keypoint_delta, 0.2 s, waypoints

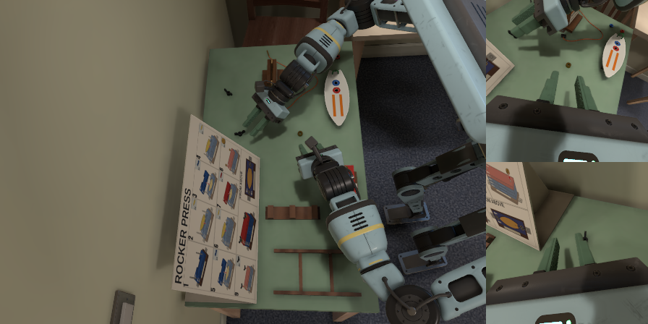R -105 1029 605, -69 58 -44, -54 0 84, 30. L 65 987 506, -22 58 78, 96 -1 27, 30. Base. Camera 1093, -11 90 43, 99 12 0

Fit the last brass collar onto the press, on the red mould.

R477521508479495519491495525 L491540582493501498494500496 B500499500
